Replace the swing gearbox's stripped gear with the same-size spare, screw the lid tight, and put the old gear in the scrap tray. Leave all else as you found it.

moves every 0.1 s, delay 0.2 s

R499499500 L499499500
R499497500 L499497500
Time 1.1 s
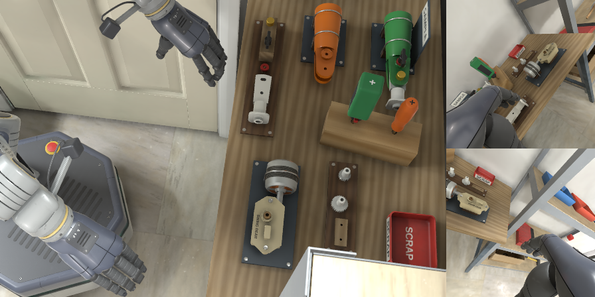C566 R448733302500600500587500451096t515488623i521606624m504606625r487607622l472604602e391734356 L479735394500600500413500549096t515512623i521394624m504394625r487393622l472396602e431735460

R498492500e500493500 L498492500e500492500
R498485499e499485500 L498485499e499485500
R498479499e500479500 L498478499e500479499
R498475499e503477500 L498474500e504476499
R499475500e503477499 L499475500e504477500
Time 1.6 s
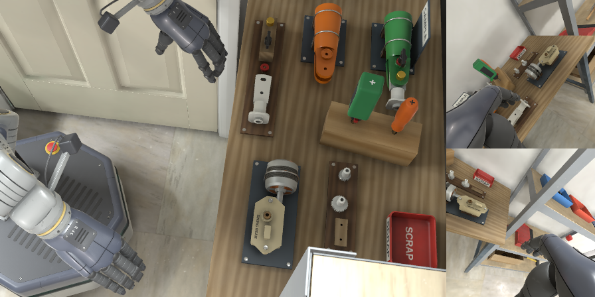C566 R448728302500600500587500451096t515488623i521606624m504606625r487607622l472604602e391730356 L479730394500600500413500549096t515512623i521394624m504394625r487393622l472396602e431731460

R499477500e502478499 L499477499e503478500
R499479499e501479500 L499479499e501479500
R498480499e500480500 L498480500e500480500
R498480500e500480500 L498479500e500480500
R498480500e500480500 L498479499e501480499
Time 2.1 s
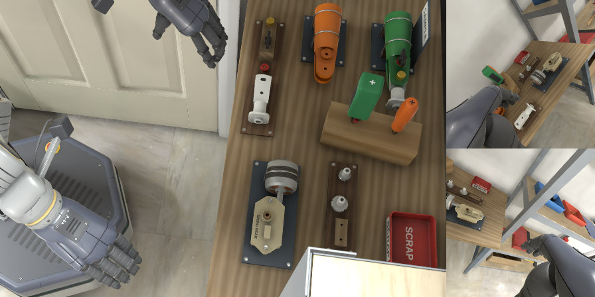C566 R449716302500600500587500451096t515488623i521606624m504606625r487607622l472604602e392718356 L479718394500600500413500549096t515512623i521394624m504394625r487393622l472396602e433718460

R499479500e500480500 L499479499e501480499
R499480499e500480500 L499480500e500480500
R498483499e498482500 L499482500e497482500
R498489500e495486500 L498488500e494487499
Le496494500
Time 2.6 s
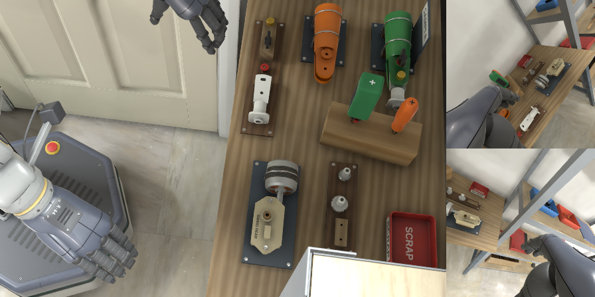C566 R449704302500600500587500451096t515488623i521606624m504606625r487607622l472604602e392707356 L479706394500600500413500549096t515512623i521394624m504394625r487393622l472396602e433707460

hold
hold
hold
L499499499
hold
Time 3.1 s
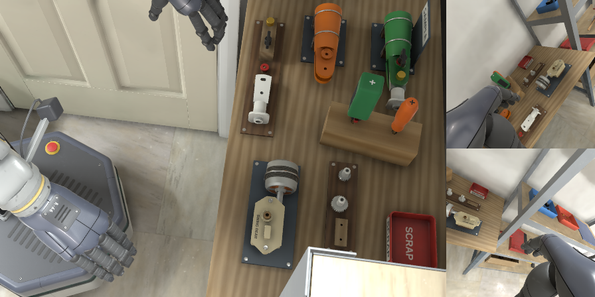C566 R448702302500600500587500451096t515488623i521606624m504606625r487607622l472604602e390703356 L478704394500600500413500549096t515512623i521394624m504394625r487393622l472396602e431704460

Rr500497501
Ri501500500m501500500r500476499l501488505
Ri502500500m502500500r501442481l505457504
Rr502439455l507437481
Ri502500500r503460449l506449455
Rl502476457
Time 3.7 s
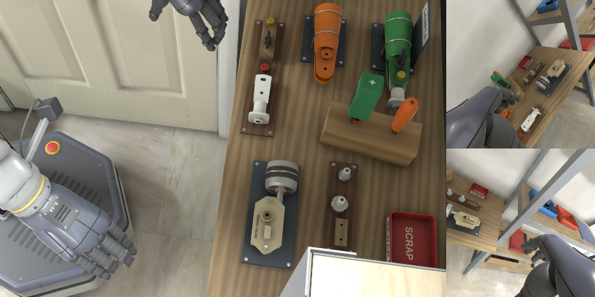C566 R448702302500600500587500451096t515488623i522605624m505606625r487580620l473590608e391703356 L479704394500600500413500549096t515512623i521394624m504394625r487393622l472396602e431704460

hold
Rr500500498l501500494
Rr500500496l501500496 L499500501t500495501i500505501m500506500r500506500l500504502
L499501505500497500500t500489501i500512501m500512500r500512500l500509505
Rr500500498 L500503510500494500500t500489501i500513501m500512500r500512500
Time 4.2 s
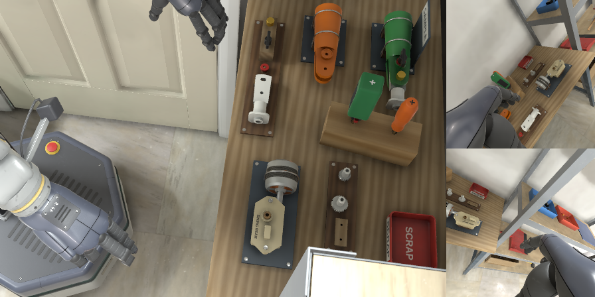C566 R448702302500600500587500451096t515488623i524605624m506606625r490540570l478539563e391703356 L479704394500600500413500549096t515512623i521394624m504394625r487393622l472396602e431704460

Rr500500499 L501505516500491499500t500487500i500512500m500512500r500512500
L501506519500490499500t500494500i500502500m500502500r500506500l501505502
L500505515501491500500t500490501i500504500m500503500r500506500l501507502
L500504509501494500500t500495500i500504500m500505500r500504500l500502501
L500502504i500504500m500505500r500504500l500504501
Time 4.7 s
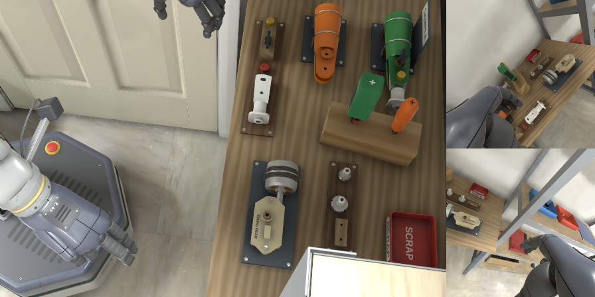C566 R448702302500600500587500451096t515488623i524605624m506606625r490540567l479539560e391703356 L480707401500600500407501538072t515497624i521410626m504409625r488409622l472405607e425707461

Li500503500m500505500
Lt500492500i500505500
Lt500501500i500500499m500501500
Li500500499
Lt500504500i500498500
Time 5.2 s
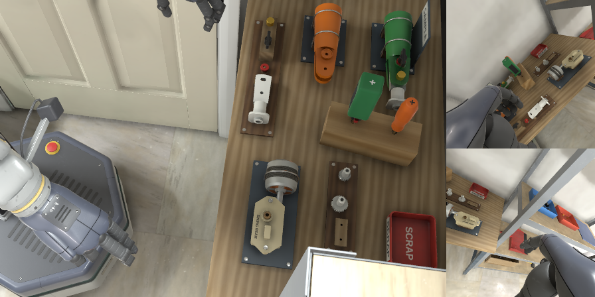C566 R448702302500600500587500451096t515488623i524605624m506606625r490540566l479539560e391703356 L480708403500600500406500533061t515490624i521415626m504414625r488414622l473412609e423708461

L497498500
hold
hold
L498499499
R499499499
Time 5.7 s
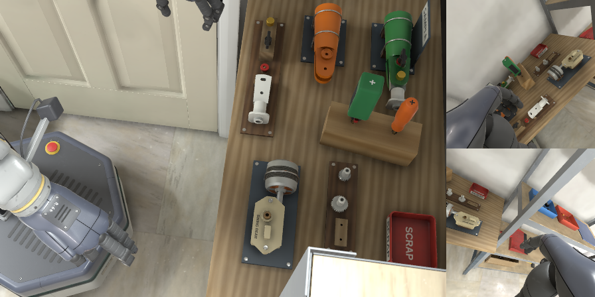C566 R448702302500600500587500451096t515488623i524605624m506606625r490540566l479539560e391703356 L480708403500600500406500533062t515492625i521414625m504414625r488414622l473412609e423708461

R500498498499500499500
R501496497499499498500e501502495
R503493496498498497500e501503491
R504491495497498497500e501503488
R506490494496498496500e502504486
R507490493496497496500e502505484
R507489494495496496500e501506481
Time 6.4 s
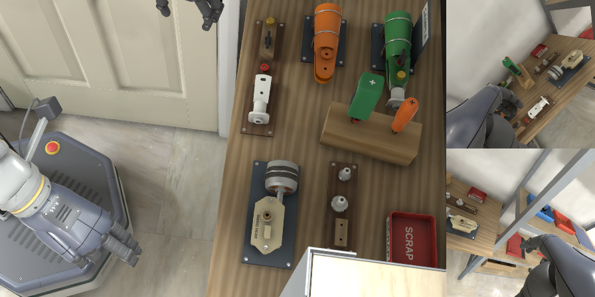C566 R451699301503600497588496453096t515488623i524605624m506606625r490540566l479539560e391704353 L480708403500600500406500533062t515492625i521414625m504414625r488414622l473412609e423708461

R508488494495496495500e499506479
R508489495495495495500e498507477
R508491496494494496500e497508474
R507494497494493497500e495508473
R507498500494492498500e493508473
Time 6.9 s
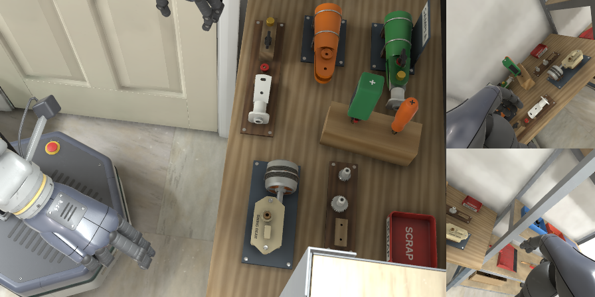C566 R456693297512599488591484461096t515488623i524605624m506606625r490540566l479539560e391708342 L480708403500600500406500533062t515492625i521414625m504414625r488414622l473412609e423708461

R506501502495491499500e490508472
R504506504496490500500e488508471
R502512506496490502500e485508472
R499518508497490503500e483508473
R497521510499489504500e481507475
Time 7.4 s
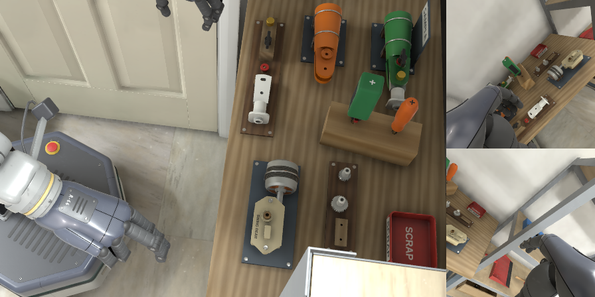C566 R461693297517596480595479478096t515488623i524605624m506606625r490540566l479539560e387712327 L480708403500600500406500533062t515492625i521414625m504414625r488414622l473412609e423708461

R494524510500489505500e480506476
R491526509501490505500e479505477
R488525506501491505500e478505478
R487522503500491505500e478503479
R486520501500492504500e478502480
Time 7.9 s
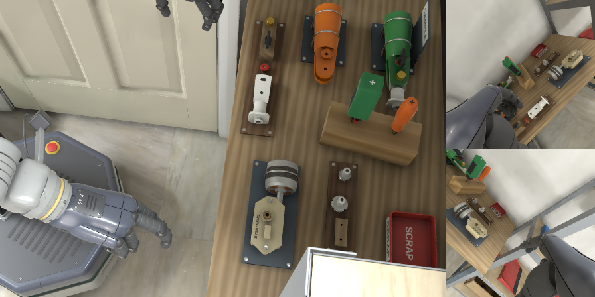C566 R459706303512597480599487497096t515488623i524605624m506606625r490540566l479539560e376716314 L480708403500600500406500533062t515492625i521414625m504414625r488414622l473412609e423708461

R485518499501493503500e478501482
R485517498501494503500e478501484 L499499500
R484516498501495502500e478500486
R483516499502495502500e478500488
R483516501503495503500e479500490
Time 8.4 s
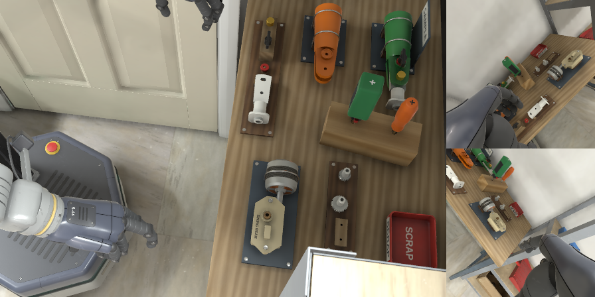C566 R452717303508598482599494512096t515488623i524605624m506606625r490540566l479539560e363717303 L480708403500600500406500533062t515492625i521414625m504414625r488414622l473412609e423708461

R483515503503495503500e480499492
R483514504503496503500e481499494
R484514505504496503500e482500496
R485513506504496502500e483500497
R485511506504497502500e484499498
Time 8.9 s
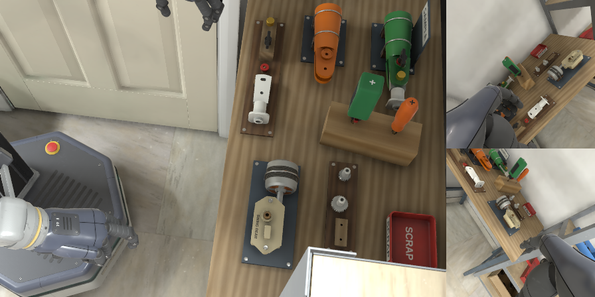C566 R443726304504599487598498520096t515488623i524605624m506606625r490540566l479539560e351717299 L480708403500600500406500533062t515492625i521414625m504414625r488414622l473412609e423708461

R486509507505498502500e486499498
R488508507504498502500e488499499
R490507506503498501500e490500499
R492506505503499501500e492500500
R493504505503499501500e494500500
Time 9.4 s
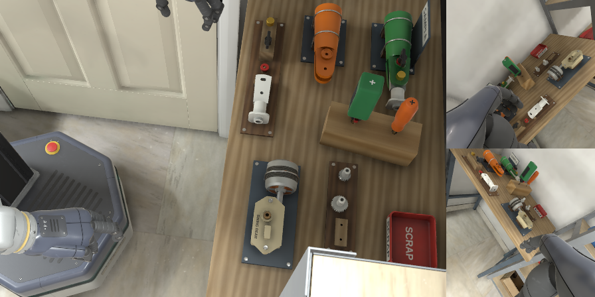C566 R435732308501600495597500526096t515488623i524605624m506606625r490540566l479539560e343717299 L480708403500600500406500533062t515492625i521414625m504414625r488414622l473412609e423708461

R494502504e495499500
R496502502501500500500e497500500
R498501501501500500500
hold
hold
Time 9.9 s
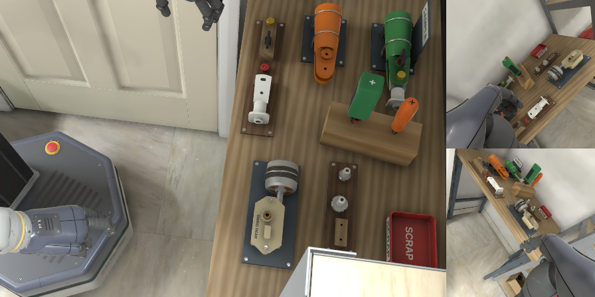C566 R432734311500600499596500527096t515488623i524605624m506606625r490540566l479539560e339717299 L480708403500600500406500533062t515492625i521414625m504414625r488414622l473412609e423708461

hold
hold
hold
R497499500
hold
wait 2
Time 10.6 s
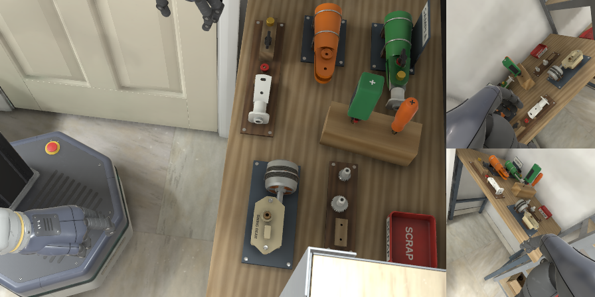C566 R432734311500600500596500527096t515488623i524605624m506606625r490540566l479539560e339718299 L480708403500600501406500533062t515492625i521414625m504414625r488414622l473412609e423708461

B502500500
B509502500
B519504501
B529506502
B537507502
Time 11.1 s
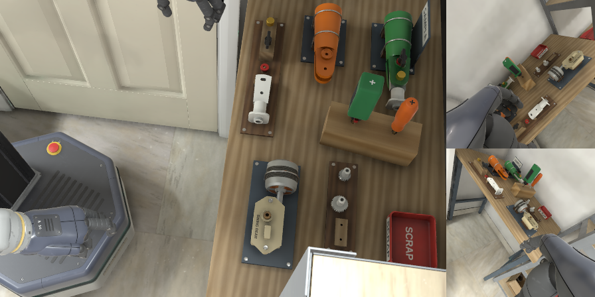C566 R434734310501600500596500527096t515488623i524605624m506606625r490540566l479539560e340718299 L481707403501600500406501533062t515492625i521414625m504414625r488414622l473412609e425708460

B545508502
B550509503
B553510503
B555511503
B555511503
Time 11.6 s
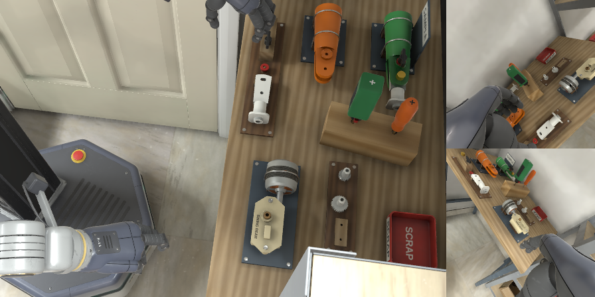C566 R458734303500600500596500528096t515488623i524605624m506606625r490540566l479539560e362718292 L505708396500600501405500532062t515492625i521414625m504414625r488414622l473412609e445708454

B553510503
B550509503
B545509503
B538508502
B529506501
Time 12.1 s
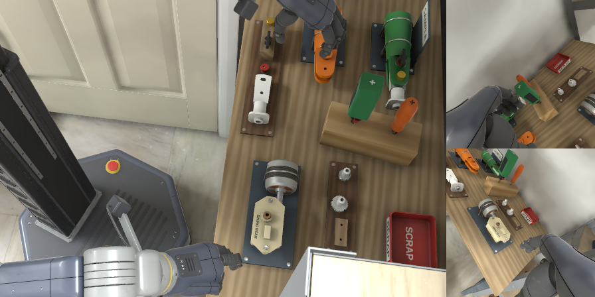C566 R487735295500600500596500529096t515488623i524605624m506606625r490540566l479539560e391718282 L533708388500600501405500531062t515492625i521414625m504414625r488414622l473412609e472708445

B520503501
B511502501
hold
hold
hold
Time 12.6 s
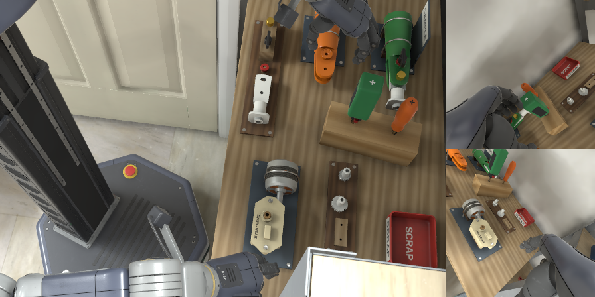C566 R499734292500600500595500530096t515488623i524605624m506606625r490540566l479539560e406718278 L545708385500600501405500530062t515492625i521414625m504414625r488414622l473412609e486708441

hold
hold
L502501499500503500500
L502501499500507500500
L503501499500512500500
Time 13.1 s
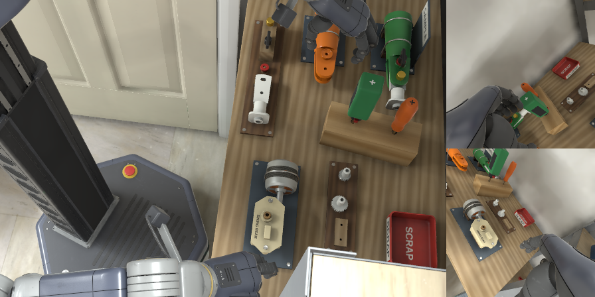C566 R499734292500600500595500530096t515488623i524605624m506606625r490540566l479539560e406718278 L544708385500600501405500531062t515492625i521414625m504414625r488414622l473412609e486708442

L505501498500516500500
L506502497500518500500
L507503496500519500500
L507503496499519500500
L507503496499518500500
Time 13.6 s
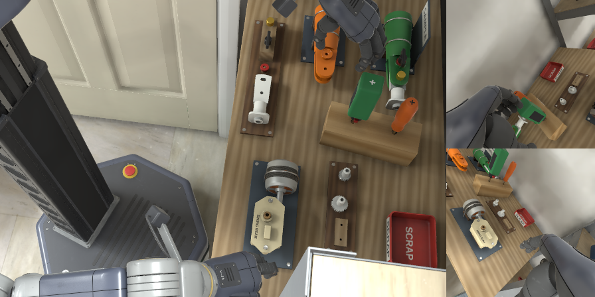C566 R499734292500600500595500530096t515488623i524605624m506606625r490540566l479539560e406718278 L548709384500600501417500556062t515492625i521414625m504414625r488414622l473412609e486707443

L506503497500518499500e508491505
L506502497500519499500
L506502497500519500500
L507503496500518500500
L507503496500518500500
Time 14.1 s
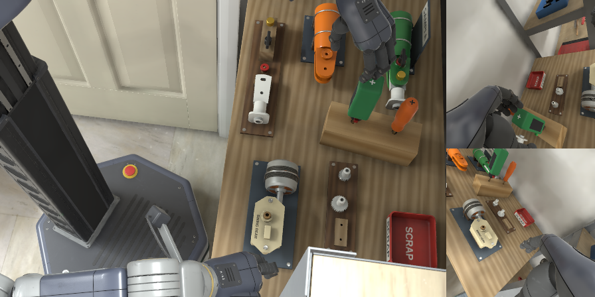C566 R499734292500600500595500530096t515488623i524605624m506606625r490540566l479539560e406718278 L552711382500600500442500582062t515492625i521414625m504414625r488414622l473412609e490703446

L507502496500518500500
L506502497500518500500
L506503497500519500500
L507503496500519500500
L507503496500518500500
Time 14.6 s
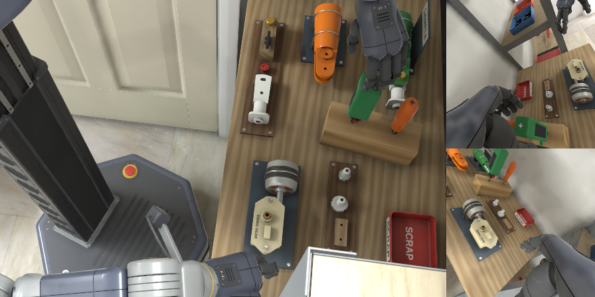C566 R499734292500600500595500530096t515488623i524605624m506606625r490540566l479539560e406718278 L556713380500600500474500597062t515492625i521414625m504414625r488414622l472412609e498698446

L507502496499518500500e517487497
L506502497499518500500
L506502497500518499500
L506502496500517499500
L504502497500514500500
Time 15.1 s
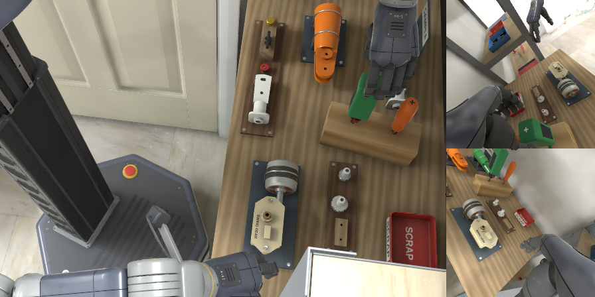C566 R499734292500600500595500530096t515488623i524605624m506606625r490540566l479539560e406718278 L560714378500600500506500600062t515492625i521414625m504414625r488414622l473412609e507692444

L502501498500509500500
L501500499500504500500
hold
hold
hold
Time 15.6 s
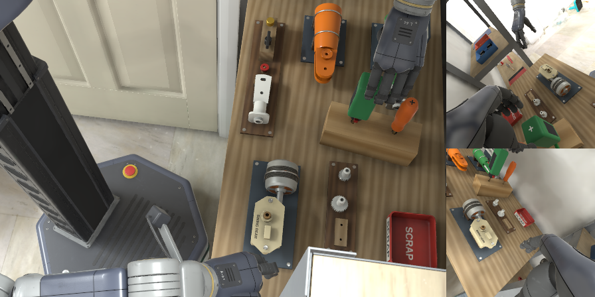C566 R499734292500600500595500530096t515488623i524605624m506606625r490540566l479539560e406718278 L563715377500600500528501596062t515492625i521414625m504414625r488414622l472412609e513688440

hold
L498500500
L498500501
hold
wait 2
L499505500t500495500i500505500m500505500r500505500l500505500
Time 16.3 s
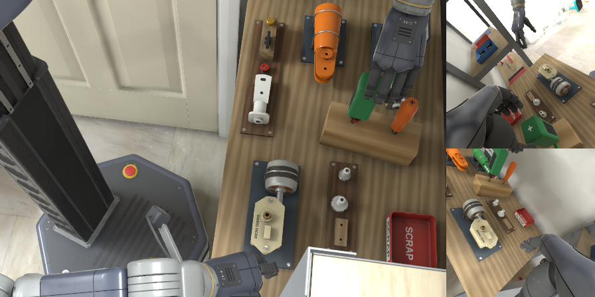C566 R499734292500600500595500530096t515488623i524605624m506606625r490540566l479539560e406718278 L563716377500600500527500596062t515492625i521414625m504414625r488414622l472412609e513688440

L499511500
L499520501501501499500i500505500m500505500
L499527502t500493500i500503500m500502500r500502500l500501500
L499529502500500500500t500499500i500501500e494509498
L499526501e495507499
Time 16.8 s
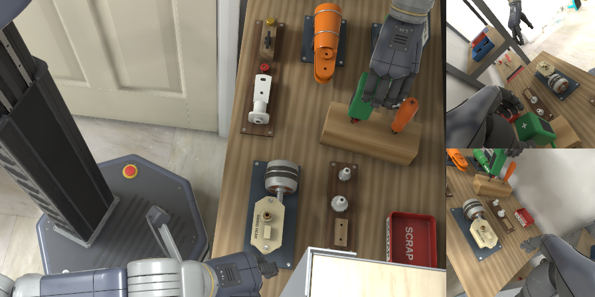C566 R499734292500600500595500530096t515488623i524605624m506606625r490540566l479539560e406718278 L563722377500600500528500596053t515487625i521419625m504419625r488418622l473417609e511690439

L499517501
L498509500
L499503500
hold
hold
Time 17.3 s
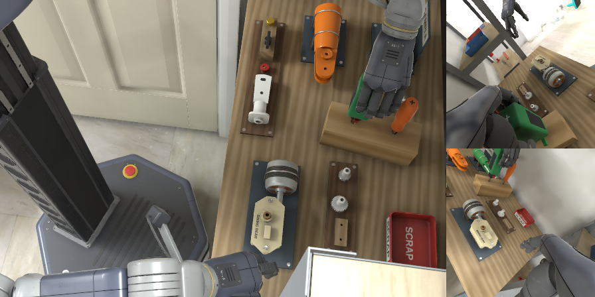C566 R499734292500600500595500530096t515488623i524605624m506606625r490540566l479539560e406718278 L563733378500600500528500596051t515486625i521420625m504419625r488419622l473417609e509694439

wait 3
L499498499
hold
L498499500
hold
hold
Lt500495500i500505500m500505500r500505500l500505500
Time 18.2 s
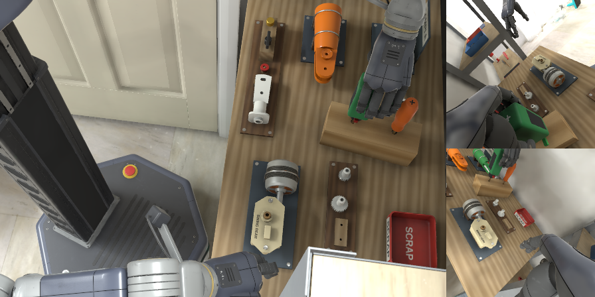C566 R499734292500600500595500530096t515488623i524605624m506606625r490540566l479539560e406718278 L563733378500600500528500596051t515486625i521420625m504419625r488419622l473417609e509694439

hold
Li500505500m500505500r500505500l500505500
Lt500496500i500505500m500505500r500505500l500505500
Lt500496500i500505500m500505500r500505500l500505500
L499499500t500496500i500501500m500505500r500505500l500505500
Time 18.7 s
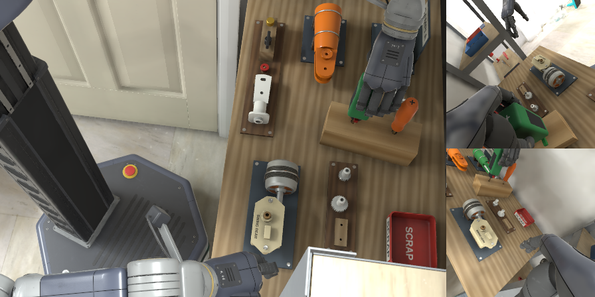C566 R499734292500600500595500530096t515488623i524605624m506606625r490540566l479539560e406718278 L563733378500600500528500596042t515482625i521425625m504424625r488424622l472422609e509694439

Lt500494499i500503500m500501500r500505500l500505500
Lt501482496i500508498m500504498l500503500
Lt502471491i500515496m500507497
Lt503470490i500517496m500509497
L499497500t503470490i499519495m500511497r500502500l500502500
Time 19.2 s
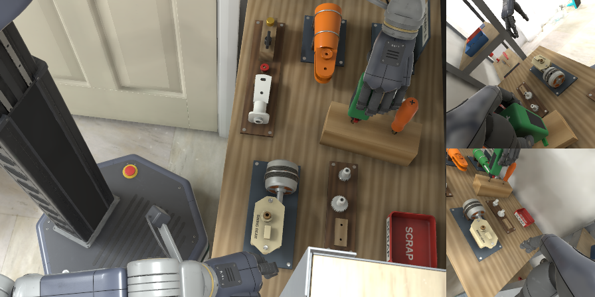C566 R499734292500600500595500530096t515488623i524605624m506606625r490540566l479539560e406718278 L563733378500600500528500596038t515480625i521427626m504426626r488431622l472429609e509694439

L498492500t502471491
L499480500m500512497
L499466500
L497458498
L496457497500499500500e510483504
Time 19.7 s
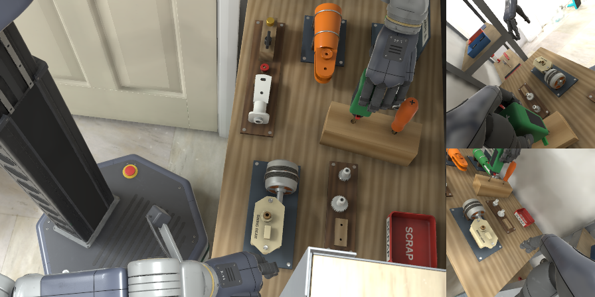C566 R499734292500600500595500530096t515488623i524605624m506606625r490540566l479539560e406718278 L563727378500600500528500596036t516477624i521426625m504426625r488432622l472431609e509693439

L490465491500495500500e504490505
L481479483500489500500e495503503
L473491475500485500500e488513501
L469497471500482500500e486516500
L468499470500481500500e487517498
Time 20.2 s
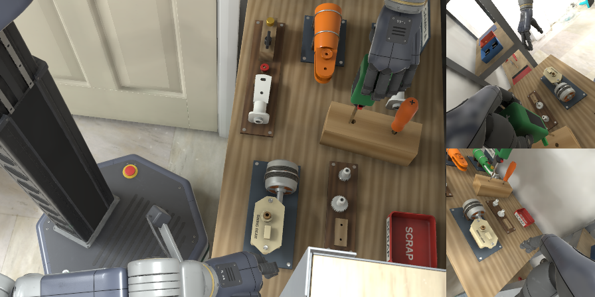C566 R499734292500600500595500530096t515488623i524605624m506606625r490540566l479539560e406718278 L558711373500600500517500599036t516477624i521426625m504426626r488432622l472431609e512689441

L468499470500481500500e489516495
L469499471499481500500e491514493
L469499471499482500500e495512491
L468499470500482501500e500510487
L468499470500481501500e504508483
